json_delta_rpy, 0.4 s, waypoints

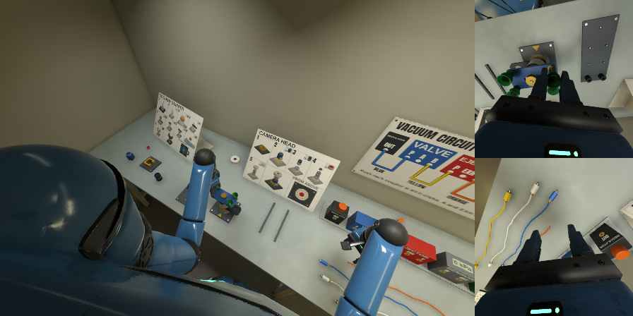R 436 -278 162, 0 0 -100, 71 70 0, 54. L 430 326 173, 0 1 -100, 42 91 0, 26. Base. Camera 99 32 916, 57 28 -77, 44 -90 0

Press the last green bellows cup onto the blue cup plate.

{"right": {"position": {"x": 0.4, "y": 0.5, "z": 0.0}}, "left": {"position": {"x": -3.8, "y": -7.2, "z": -4.9}, "rotation": {"roll": -0.4, "pitch": -0.2, "yaw": -0.5}, "grip": 0.00}, "base": {"forward": 0.1, "left": 0.1, "turn_left": 0.0}}
